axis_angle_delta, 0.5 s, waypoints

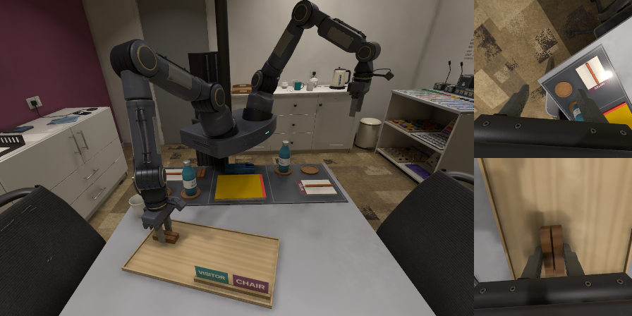R 198 -566 28, 0 0 -100, 43 -90 0, 32. L 518 202 312, 0 0 -100, 0 -100 0, 76. Base. Camera 736 -811 581, -58 67 -46, 76 64 -3

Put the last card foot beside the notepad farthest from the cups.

right position: 0.1 0.3 1.5; rotation: -0.69 0.72 0.01 0.5; gripper: 1.4
left position: 0.0 0.0 0.0
base: 0.0 0.0 0.0
